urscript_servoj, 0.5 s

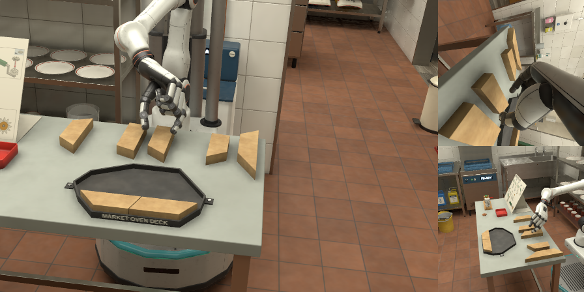R joints 18 -19 123 38 66 -158, 548 7 68, 68 -10 -73, 13 99 -1, 38, tips 21 26 177, 21 108 178, 9 62 105, -14 57 93, -30 56 85. Torso joints 247. Base. Camera 1934 143 730, -89 2 -46, -1 100 7
servoj([0.3192, -0.3340, 2.1426, 0.6563, 1.1567, -2.7584])
rq_move(184)
set_thumb([0.021, 0.026, 0.177])
set_index([0.021, 0.108, 0.178])
set_middle([0.009, 0.062, 0.105])
set_ring([-0.014, 0.057, 0.093])
set_little([-0.030, 0.056, 0.085])
set_torso([0.247])
set_base([0.000, 0.000, 0.0000])

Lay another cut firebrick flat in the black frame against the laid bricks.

servoj([0.3377, -0.3267, 2.1389, 0.6301, 1.2275, -2.8080])
rq_move(183)
set_ring([-0.014, 0.056, 0.093])
set_little([-0.030, 0.055, 0.085])
set_base([0.000, 0.000, -0.0001])
